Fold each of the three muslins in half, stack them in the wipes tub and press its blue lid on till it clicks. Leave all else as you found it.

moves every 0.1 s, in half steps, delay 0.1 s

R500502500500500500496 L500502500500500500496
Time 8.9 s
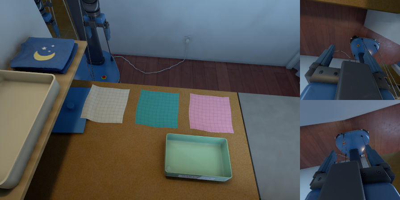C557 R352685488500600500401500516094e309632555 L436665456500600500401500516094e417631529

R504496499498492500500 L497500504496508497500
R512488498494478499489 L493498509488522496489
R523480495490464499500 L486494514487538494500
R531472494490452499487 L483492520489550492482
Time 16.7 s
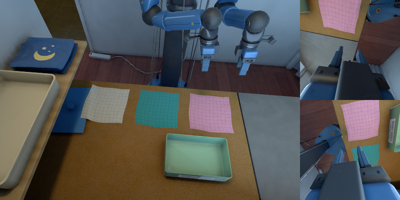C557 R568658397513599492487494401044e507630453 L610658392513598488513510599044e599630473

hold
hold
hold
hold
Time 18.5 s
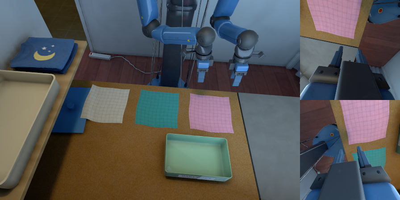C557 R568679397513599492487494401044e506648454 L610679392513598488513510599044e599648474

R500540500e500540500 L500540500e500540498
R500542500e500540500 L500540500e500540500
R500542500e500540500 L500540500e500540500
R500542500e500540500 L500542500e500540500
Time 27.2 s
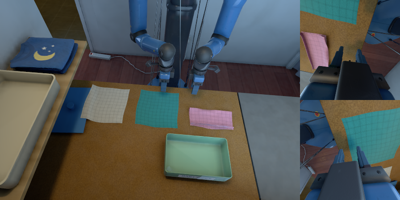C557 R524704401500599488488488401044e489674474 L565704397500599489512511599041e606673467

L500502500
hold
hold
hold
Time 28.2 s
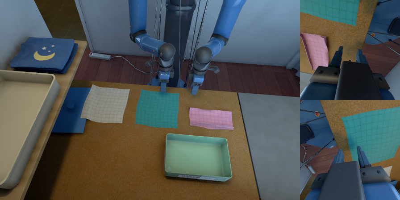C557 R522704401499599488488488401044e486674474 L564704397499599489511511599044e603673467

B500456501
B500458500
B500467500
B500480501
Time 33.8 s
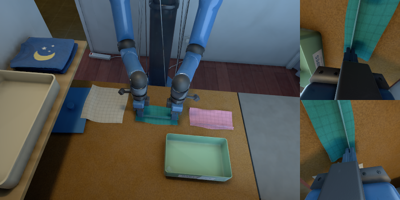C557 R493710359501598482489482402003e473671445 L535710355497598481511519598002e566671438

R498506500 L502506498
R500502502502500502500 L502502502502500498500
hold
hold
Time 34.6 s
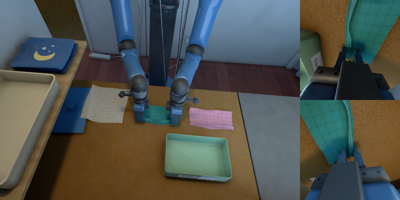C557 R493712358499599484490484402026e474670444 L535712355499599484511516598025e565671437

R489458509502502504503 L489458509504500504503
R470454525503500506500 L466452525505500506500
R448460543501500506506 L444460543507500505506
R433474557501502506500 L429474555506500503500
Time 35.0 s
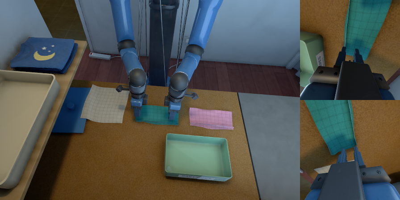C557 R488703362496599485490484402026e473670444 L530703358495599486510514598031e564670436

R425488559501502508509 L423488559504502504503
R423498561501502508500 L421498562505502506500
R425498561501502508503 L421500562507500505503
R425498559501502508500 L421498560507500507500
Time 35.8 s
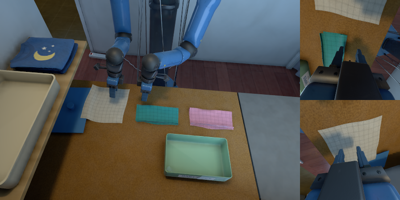C557 R455699389484598485489483402041e467674469 L496700385488599495510507599040e556670440

R425510559509502511503 L421508558507500507503
R427520557509502511500 L423518555509500505500
R431528553511502513500 L429528553509500505500
R444530541511500513500 L442528544509500505500
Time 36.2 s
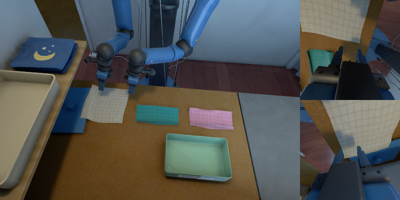C557 R439701402476597492489489401044e469674479 L479702397484599500511502599043e551669442

R457526530509500511500 L457524530507500505500
R474518519509500507500 L473516517505500506500
R489510509509500505500 L489510509504500504500
L496506502
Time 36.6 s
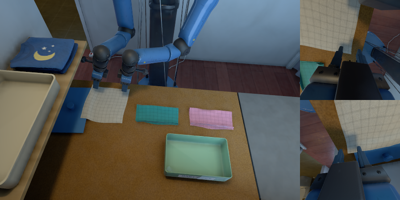C557 R431706408470595499489495401044e471673482 L470706403480598504510498599043e548668442

hold
hold
R504518496501502494500 L502516496498502498500
R505534491503504490500 L501530494496504498500
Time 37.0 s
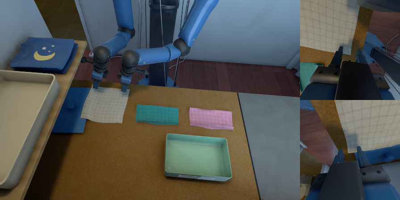C557 R431706408470595500489497401044e471673481 L470707403480598505511497599043e547668442

R503536492503502490500 L499534494
R502530496503500490500 L500528496496502498500
R502520500501500492500 L500520498
R502512500 L500512502
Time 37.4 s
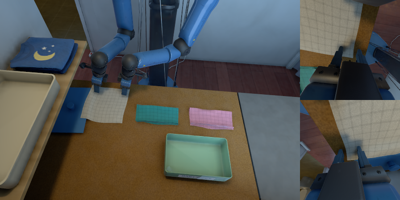C557 R432713406477597503488500401043e470674479 L470713402482598503513500599043e548669443

hold
hold
L500508500
R500508502502500500460 L500508500502498500460
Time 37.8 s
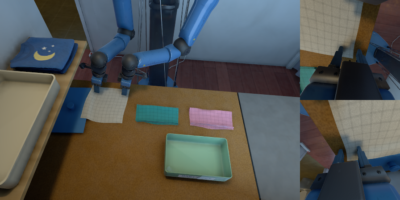C557 R432713406478597502488499401043e470674479 L470713402481598502513501599044e548669443

R500508502502500500460 L500508502502498500460
R500508500502500500460 L500508502502500500460
R500508502502500500464
L502508504502500500490
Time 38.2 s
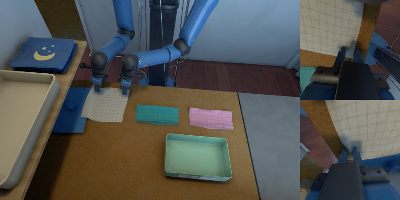C557 R432713405478597502487499401015e470674478 L470713402481598501512501599023e548669443

L503508506502500500492
R501510506 L502508502502500500493
L500508498502500498479
hold
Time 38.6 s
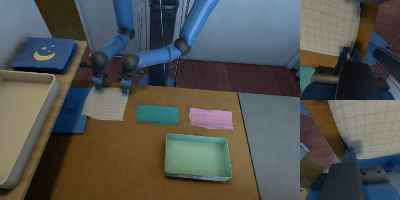C557 R432713407477597502487499401002e470674479 L470713403481598502512501599016e548669443

hold
hold
hold
hold
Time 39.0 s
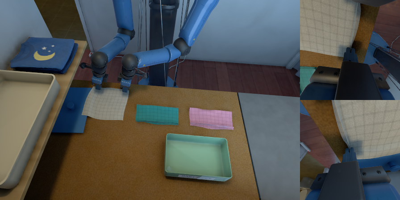C557 R432713407477597503487500401002e470674479 L470713403481598502512501599002e548669443

hold
R497486494498500504500 L502486496502500500500
R497468492499500510500 L501468492
R499474494499500510500 L499472494
R500490498
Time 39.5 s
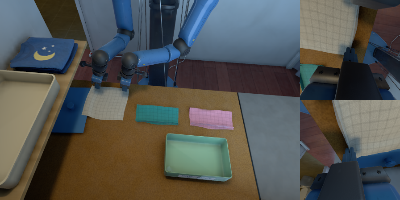C557 R431709405473596502487499401002e470674478 L470709401481598502512500599002e547668442

hold
hold
hold
R496472476494500503500 L496474476498500502500
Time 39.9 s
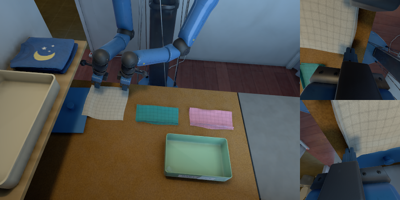C557 R432708406472596502487498401002e470674478 L470708402481598503512500599002e547668442

R493442450489498507500 L494446452496498502500
R491438429487498509500 L494444432496496502500
R490452413489498509500 L492458416496496502500
R486472399495498507500 L489480407496498502500
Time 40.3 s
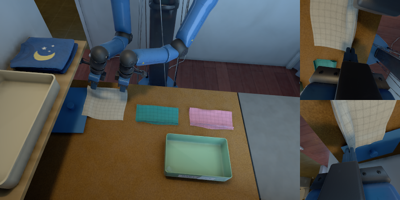C557 R430697394467594494489490401002e467674470 L469698390479598500511502599002e543666437

R484494395498496504500 L489502403496498502500
R486518399 L489526407498496500500
R487538409500496500500 L492544414498496500500
R489552429502496498500 L494556432
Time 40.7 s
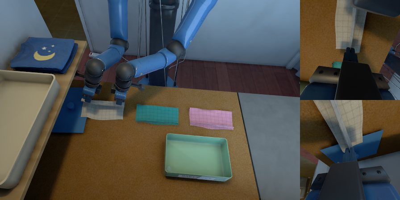C557 R427697371465593493491489401002e463672450 L466700370479598498508504600002e537659425

R493556446502498496500 L495558450496498500500
R495548466502498496500 L499550468
R496534480502498498524 L500538482498498500524
R497518492502500498500 L501520492
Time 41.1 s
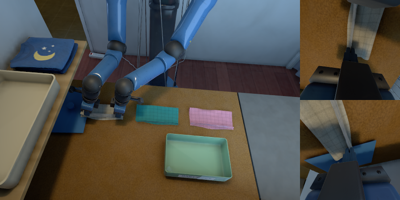C557 R426707360468595494493492401002e461669441 L465710359478597497507505600002e534654419

L502506500
hold
hold
R500502502
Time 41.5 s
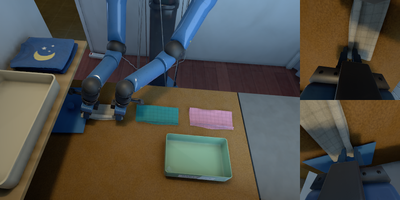C557 R426708360469595495493492401026e461669439 L465711359478597496507505600025e534653418

hold
R500502502
hold
L500502500
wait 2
R500480504502500502500 L500480504
R503460514504502504504 L501458512500502498504
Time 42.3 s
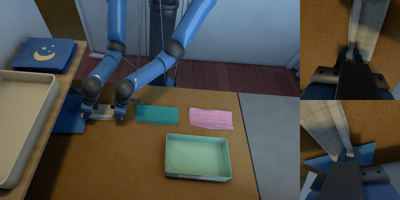C557 R426708360469595495493492401026e461669439 L465711359478597496507505600026e534653418

R510456539 L503452534500504498500
R515466569502504500507 L507458558500504496507
R516488583500506498500 L511478571500504496500
R516512585500506496500 L509502571500506496500
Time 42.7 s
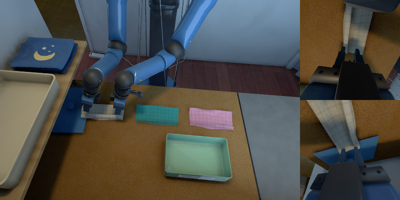C557 R427699368467594497491494401026e462670444 L466702366480598496509506599033e535656422

R512530567502504496500 L507522556502504496500
R508536541502502496500 L505532534502502496500
R504530520502500496500 L502528516502500496500
R503518508502500496500 L501518508501500494500
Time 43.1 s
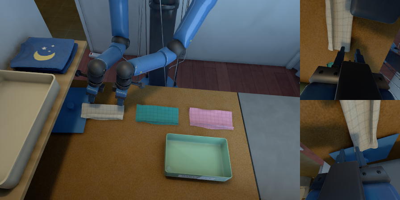C557 R430704383470595498488494401033e464673457 L467704378482598497512505599033e538661430

hold
R500504500
hold
hold
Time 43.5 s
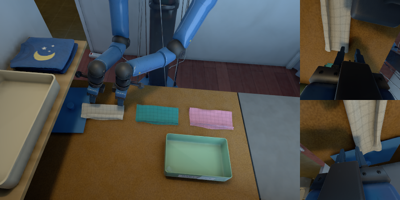C557 R430706383472596499488495401033e465673459 L467706379485599497512505599033e538661430

R499502488502494500539 L495502494502494504538
R498502474504486500500 L491502489503486506500
R499504470504484500500 L489506487503484506500
R499508472504484500500 L489510489504486504500
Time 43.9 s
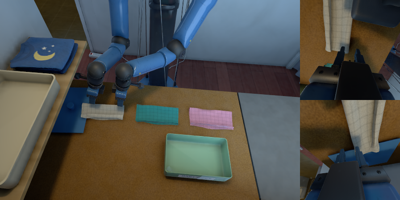C557 R430706381472596499493496400034e464673456 L467706378483599498507504600033e538661429

R500518484502490498500 L493516493502490500500
R499526494499498494500 L496524498500496496500
R500530500499500492500 L498530502497500492500
R500528500497500492500 L500528500497500492500
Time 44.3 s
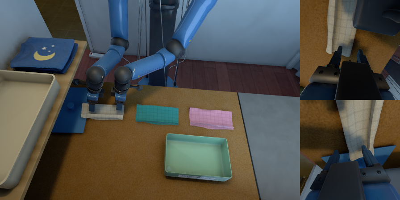C557 R430709377474597498500498400072e463673453 L465710376483599498500502600056e536660428

R500522502497500494500 L502522500499500494500
R500512500 L500512500
R500506500 L500506500
hold
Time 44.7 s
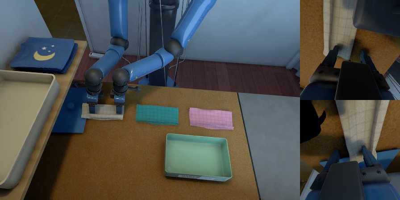C557 R430713377478598497500497400073e463673454 L465714376487599497500503600071e535659428

hold
R500506500500500498460 L500506500500500500460
R500506500500500498460 L500506500500500500460
R500506500500500500460 L500506500500500500460
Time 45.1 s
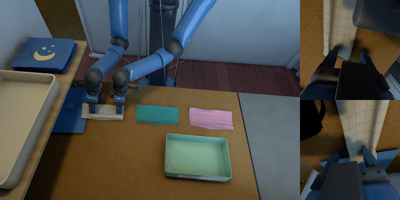C557 R430713377479598497500497400072e463673454 L465714376487599497500503600071e535659428

hold
R500506500500500500460 L500506500500500500460
R500506500500500500460 L500506502502500500460
R498506502500500500490 L500506504502500500462
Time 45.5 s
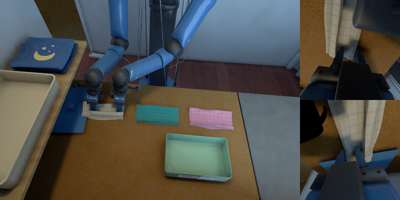C557 R430713376479598497500497400033e463673454 L465713376487599496500504600032e535659428

R498506504502500500490
R500506504502500500490
R500506502502500500495 L500508502
R500506500500500500493
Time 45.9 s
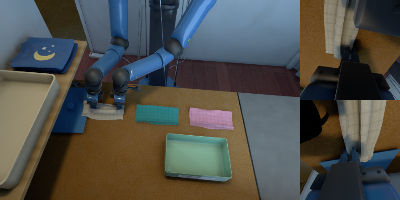C557 R430713377479598497500496400008e463673454 L465713376487599496500504600010e535659428

R498506500502500502495
hold
hold
hold
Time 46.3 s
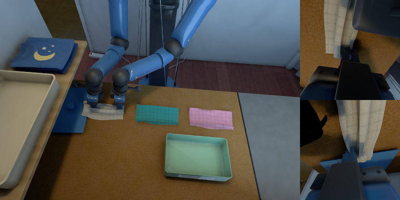C557 R430713377478598497500497400004e463673454 L465713376487599496500504600010e535659428

hold
hold
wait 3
R498484498501502506500 L500486498501500506500
R499464494501502510500 L502466496501500512500
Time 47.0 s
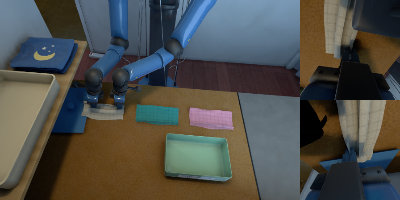C557 R430713377478597497500497400002e463673454 L465713376487599497500503600010e535659428

R502472496501500508500 L502472496
R500492500 L502492498
hold
R498502500
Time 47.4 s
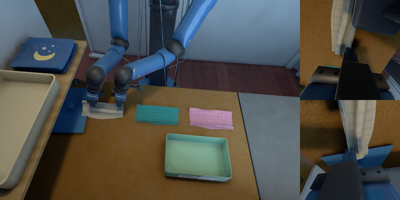C557 R430708376473596498500497400002e463673453 L465708375482598497500503600002e536660428

hold
hold
hold
R519484490491500495500 L519484490494500499500
R539464482485500489500 L538464478489500495500
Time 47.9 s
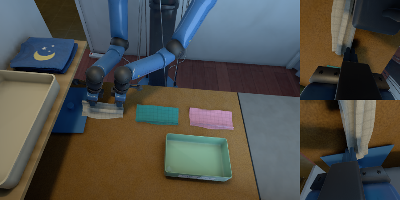C557 R430708376473596498500497400002e463672452 L465708375482598497500503600002e536660428

R554450477481498488500 L553450471487500493500
R562442472481498488500 L561442464487500493500
R565440468481498488500 L565440462487500495500
R565440466481498490500 L567440460487500495500
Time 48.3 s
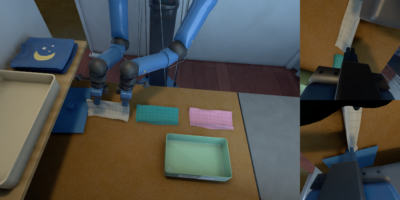C557 R441697371481597484500484401002e464672452 L476698369486598488500512599002e541662428

R567444462481498490500 L566444458487500495500
R568448457483500490500 L568448453485500493500
R568454453485500491500 L570454449485502493500
R569458447487500491500 L571458447487502495500
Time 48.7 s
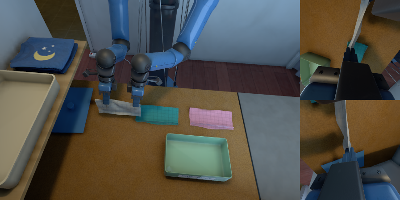C557 R455684363489595471499471404002e466671447 L490684360489597478501522598002e545662426

R571462443489502491500 L573462445487502495500
R571464443491504491500 L571464443487504495500
R571464443493504493500 L571464443489504495500
R569464441495502492500 L571466443489504495500
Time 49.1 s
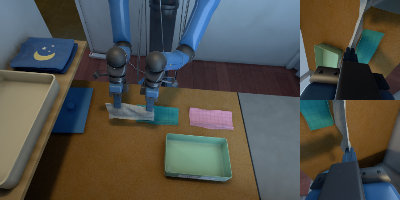C557 R471675351494593463496463407002e470668437 L506675348491595470504531595002e549662422

R566468435499502492500 L568468437491504495500
R562472430503502492500 L564474430497502492500
R551480421505502493500 L553482421501500492500
R540490412507500493500 L542492414503500494500
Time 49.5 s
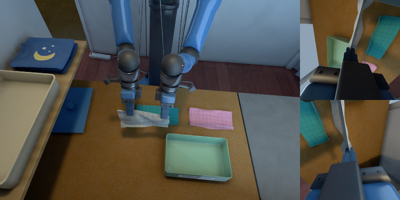C557 R486668337499593463492463407002e475661422 L521668334494594465508535593002e553658413

R529498407507498493500 L532498409505498493500
R523500403507498493500 L525502405507498493500
R521502404507500493500 L523504405509498493500
R519502408507500493500 L524504409509498493500
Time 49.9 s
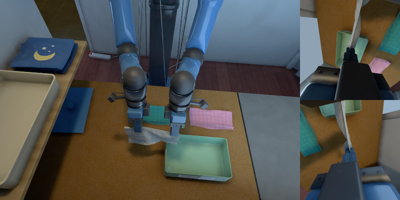C557 R494666317504595469492469405002e479647406 L528667314498595470509530595002e553647398

R515502422507498493500 L519504424507498493500
R509502443507498493500 L513502445505498493500
R501500470 L507502471504498496500
R495500492500500498500
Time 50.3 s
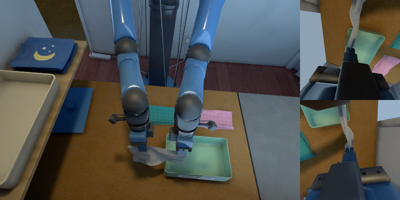C557 R498667300509597475491476403002e480629392 L532667297503597477509523597002e552630385

hold
hold
R496502498
hold
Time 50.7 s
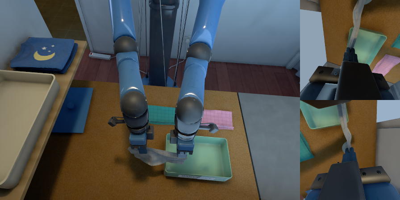C557 R498667300510596475491476403002e480628391 L533667296504597477509522597002e552629384

B500501500
L498504502 B500508500
B500521500
B500536500
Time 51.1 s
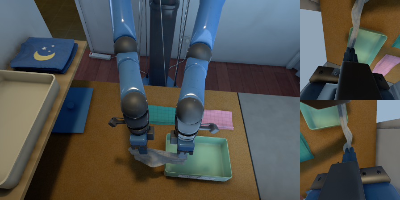C557 R499667299511596475491476403002e481627391 L533667296504597477509522597002e554629384

B499547500
B499553500
B499554500
B500552500
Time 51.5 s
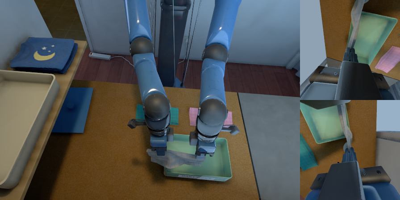C557 R518667298510596475491476403002e500627389 L552667294504597477509522597002e572628382

B500545500
R488502501 B500535500
B500522500
hold
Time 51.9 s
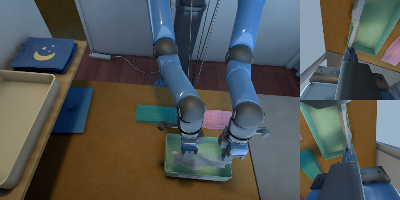C557 R539667296510596475491476403002e520627387 L574667292503597477509522597002e593628380

hold
hold
hold
hold
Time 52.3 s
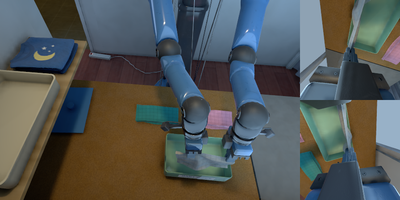C557 R540667296510596475491476403002e522627387 L575667292504597477509522597002e594628380

hold
R506502499 L506502499 B500500500
hold
L494502503
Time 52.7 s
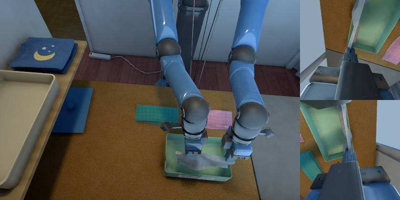C557 R541667296510596475491476403002e522627387 L575667292504597477509522597002e594628380

hold
hold
hold
hold
